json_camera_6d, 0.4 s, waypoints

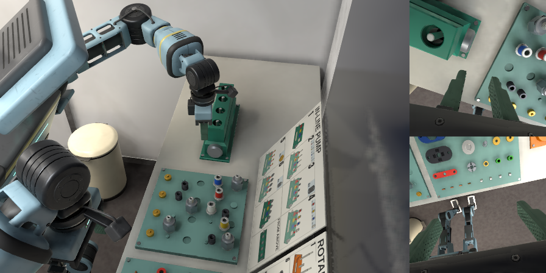R -192 199 669, 1 73 69, -17 68 -71, 110. L -1 -16 1240, 2 72 69, 0 69 -72, 35. Base. Camera 982, -1 -72 -69
{"right": {"position": [-0.192, 0.199, 0.669], "rotation": [0.986, 0.109, -0.129, -0.168, 0.679, -0.715], "gripper": 0.110}, "left": {"position": [-0.001, -0.016, 1.240], "rotation": [1.000, -0.015, -0.018, -0.003, 0.689, -0.724], "gripper": 0.035}, "base": [0.000, 0.000, 0.000]}

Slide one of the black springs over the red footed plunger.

{"right": {"position": [-0.192, 0.199, 0.669], "rotation": [0.986, 0.109, -0.129, -0.168, 0.679, -0.715], "gripper": 0.110}, "left": {"position": [-0.061, 0.099, 1.201], "rotation": [0.964, -0.196, 0.181, 0.266, 0.658, -0.705], "gripper": 0.035}, "base": [0.000, 0.000, 0.000]}
